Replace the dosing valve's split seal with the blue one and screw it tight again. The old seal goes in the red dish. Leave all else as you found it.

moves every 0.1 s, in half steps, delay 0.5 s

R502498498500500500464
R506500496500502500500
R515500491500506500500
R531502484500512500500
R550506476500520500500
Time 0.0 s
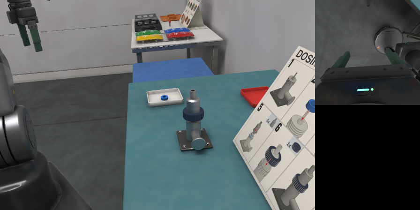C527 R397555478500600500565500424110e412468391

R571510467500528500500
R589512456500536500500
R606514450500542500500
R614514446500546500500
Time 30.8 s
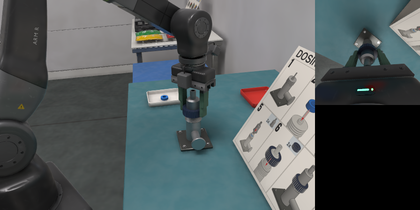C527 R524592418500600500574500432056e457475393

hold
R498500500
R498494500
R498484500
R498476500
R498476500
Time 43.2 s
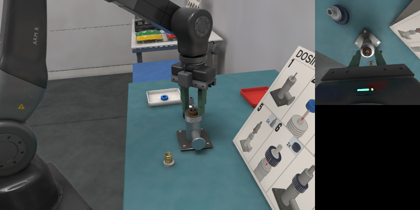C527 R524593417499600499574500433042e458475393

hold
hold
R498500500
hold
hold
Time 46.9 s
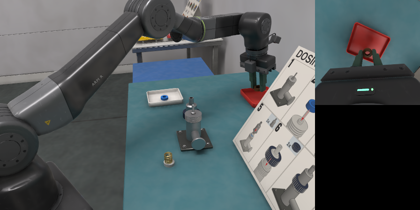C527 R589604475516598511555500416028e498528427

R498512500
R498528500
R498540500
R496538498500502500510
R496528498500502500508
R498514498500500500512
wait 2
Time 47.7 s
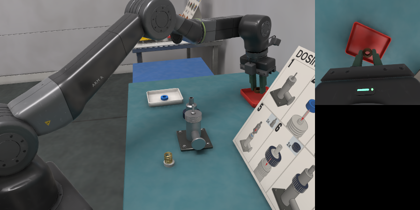C527 R589608475516598511555500416028e499530428

hold
hold
R498498500
hold
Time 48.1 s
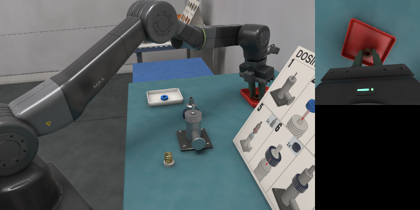C527 R589614475516598510554500416038e500531428

hold
R498484500
R496468500
R488448501
R472442502500498500503
R439460508498494502500
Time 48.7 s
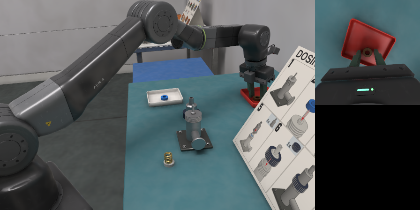C527 R589614475516598510554500416040e500531428

R407486515496492506500
R382502521495490508500
R372506523495488508500
R366508522493488508500
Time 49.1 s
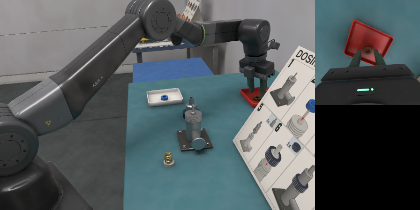C527 R588606475516598511555500416040e497525427

R366508522493488508500
R368508522493488508500
R368508520493488508500
R366508520493490508500
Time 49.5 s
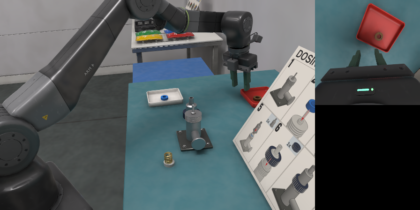C527 R567604479512599509560500420043e485511428

R370508521493490508500
R382506519496490506500
R401506515496490506500
R431504509
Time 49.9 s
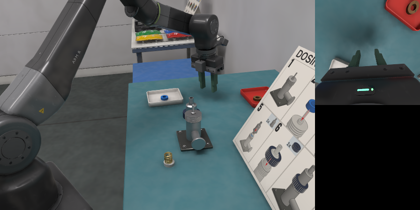C527 R539606484506600505567500426043e470501431

R458502505498496504500
R480498503
hold
hold
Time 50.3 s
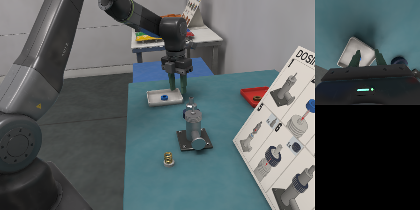C527 R513608489502600501572499431043e458495433

hold
hold
hold
hold
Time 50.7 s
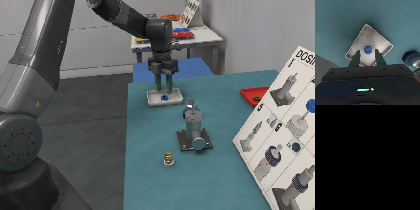C527 R505608490500600500574500433043e456495434

hold
hold
R500498496
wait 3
R499512492
R499524490
R499528492
R498522496
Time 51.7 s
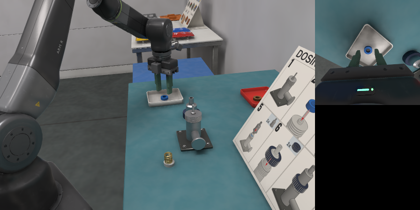C527 R505608490500600500574500433043e456495433

R498514496
hold
hold
R500498498500500500488
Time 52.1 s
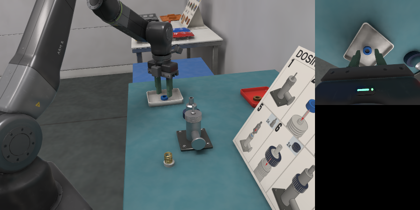C527 R505612489500600500574500433043e457496434

hold
R500500498
hold
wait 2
R500498498500500500495
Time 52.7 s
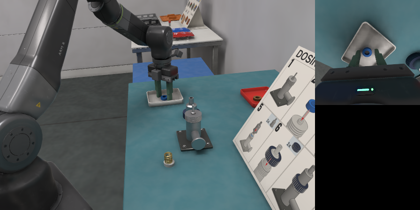C527 R505614489500600500574500433043e457497435

hold
hold
hold
R498486498
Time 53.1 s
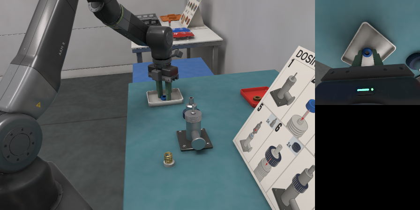C527 R505614489500600500574500433031e457497435

R498468496
R501442488
R506424474
R516424441
R525436408
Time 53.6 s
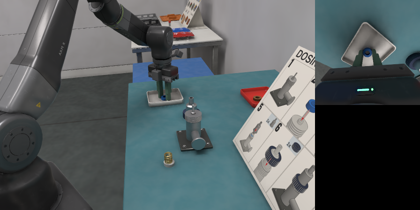C527 R505614489500600500574500433027e457497435

R530448388
R533458382
R533462382
R531462380
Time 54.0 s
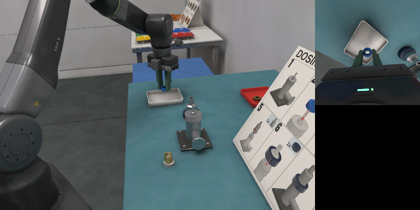C527 R507600483500600500574500433027e455489426

R531462380
R533464380
R533464382
R530468388
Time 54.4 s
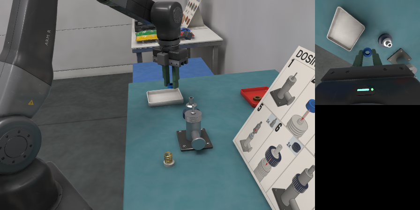C527 R513590458500600500574500433027e454479410

R525480406
R517498427
R511516459
R505522482
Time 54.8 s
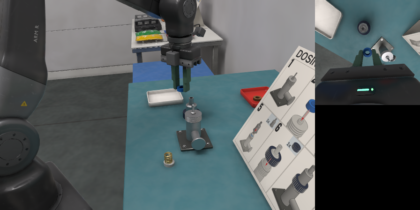C527 R520583433500600500574500433027e452473396

R500516496
hold
R498500500
hold
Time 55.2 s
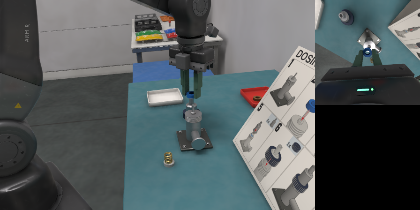C527 R524582418500600500574500433027e452472389

hold
hold
hold
hold
hold
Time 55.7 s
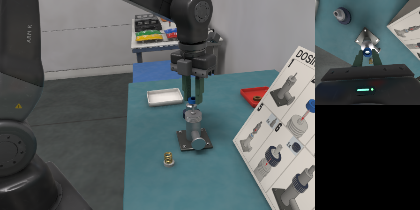C527 R524584417500600500574500433027e453473390

R496498500
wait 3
R498510500
R498520500
R498524500
R498524500
R498524500
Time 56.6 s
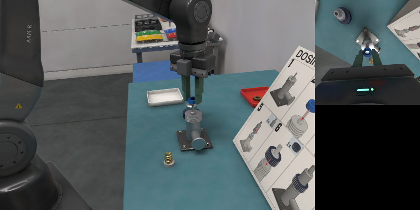C527 R524584417500600500574500433027e453472390

R498522500
R498518498
R498512498
hold
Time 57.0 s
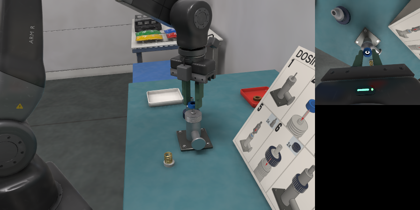C527 R524589417500600500574500433027e455474391

R498500500
hold
hold
hold
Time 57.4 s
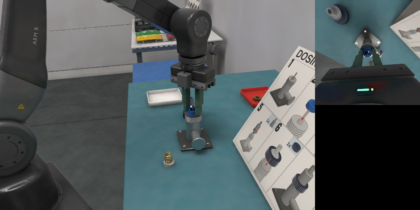C527 R524593417500600500574500433028e457475393

hold
hold
R498498498500500500512
hold
hold
R498500500
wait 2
R498492500
R498480498
R498464498
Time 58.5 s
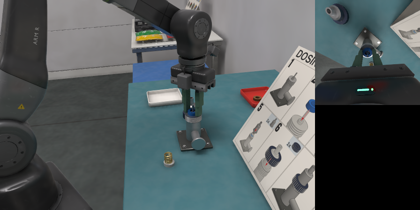C527 R524593417500600500574500433038e458475393

R496446496
R487448485
R474472468
R462502447500500500503
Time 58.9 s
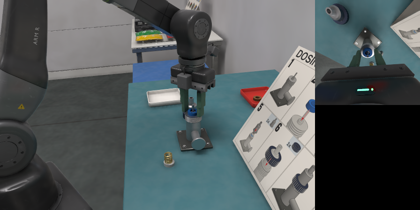C527 R524592417500600500574500433040e457474392

R449524430
R442542422
R440556421
R451564434
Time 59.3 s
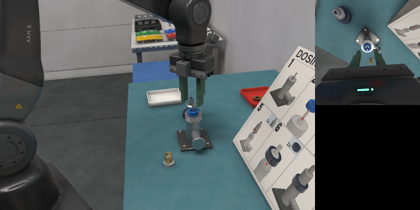C527 R522583415500600500574500433040e450471388

R467568457
R484562477
R493546491
R496524498
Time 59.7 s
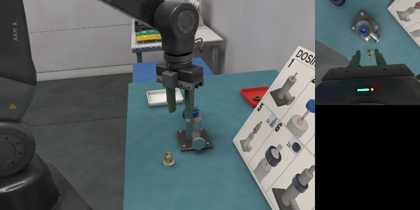C527 R511589401500600500574500433043e445469382

R498508500
hold
hold
hold
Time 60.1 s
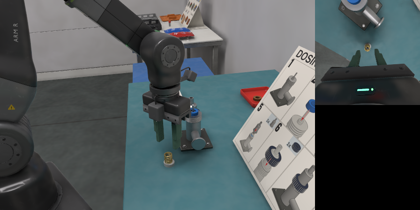C527 R505603392500600500574500433043e451471383

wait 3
R498510500
R498522500
R500536500
R500544500
R500538500
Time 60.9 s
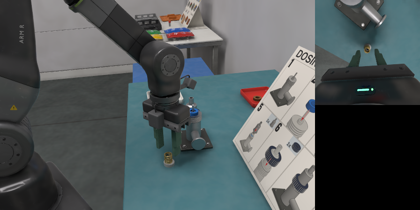C527 R505605392500600500574500433043e452471384

R498522500500500500475
R498510500
hold
hold
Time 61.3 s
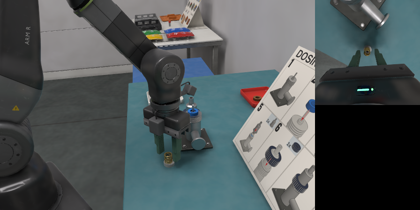C527 R505612392500600500574500433043e458474387

hold
R498500500502500498473
hold
R498500498500500500500
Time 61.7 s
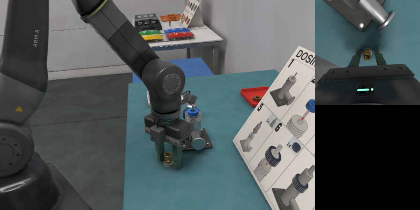C527 R505615392500600500574500433043e462475389

hold
hold
hold
R498488500
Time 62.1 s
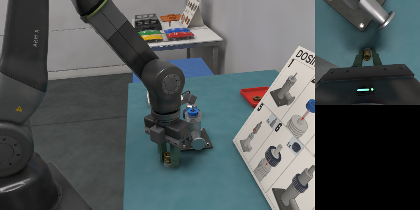C527 R505615392501600501574500433027e461475389

R500474500
R502452504
R505430510
R514412523
R527406538
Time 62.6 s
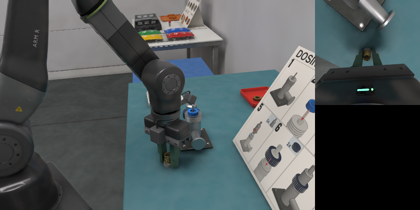C527 R505615392500600500574500433027e461475388

R540412555
R549424568
R553438574
R551452570
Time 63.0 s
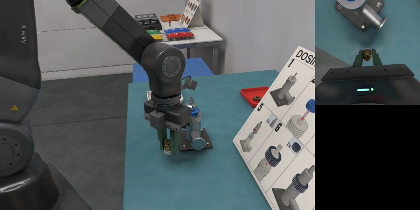C527 R507601395500600500574500433027e450470383

R540472557
R529494540
R516512523
R505520508
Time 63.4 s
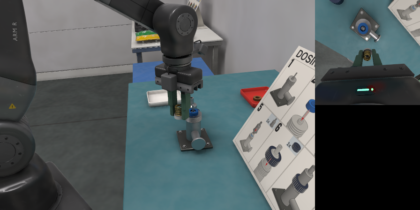C527 R517584408500600500574500433027e447470384

R500514500
hold
hold
R498498500
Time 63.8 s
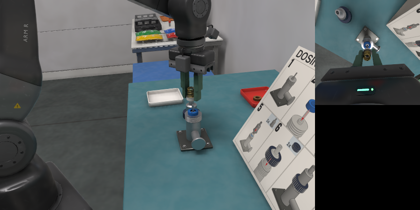C527 R524582417500600500574500433027e452472389

hold
hold
hold
R498508498
R498516498
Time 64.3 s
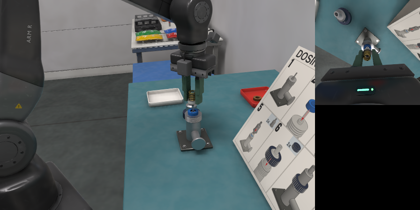C527 R524584418500600500574500433027e453472390

R498522500
R498524500
R498522500
R498516500
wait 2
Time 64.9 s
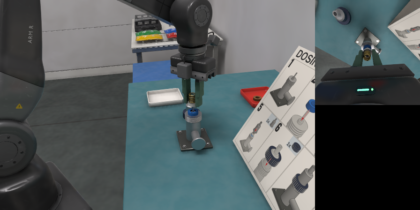C527 R524587418500600500574500433027e455473391

hold
hold
hold
hold
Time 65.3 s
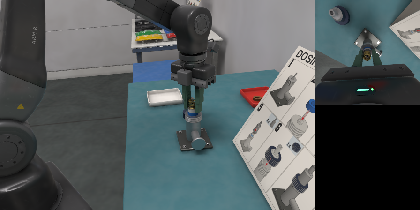C527 R524591418500600500574500433027e456474392

hold
R500500498500500500513
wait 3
R498492500
R496480500
R498462500
R498442502
R499440518
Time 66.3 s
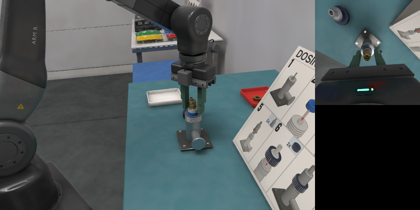C527 R524591418500600500574500433040e457474392

R501458542
R503486570500500500514
R505508595
R506522609
